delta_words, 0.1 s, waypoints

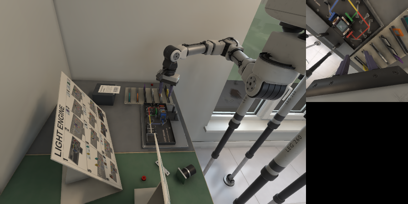R 116 483 736, 0 100 0, -91 0 42, 44. Base. Camera 1389, 6 60 80, 100 -10 0

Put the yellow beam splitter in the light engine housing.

R right 18 away 65 cw 34 B500500500
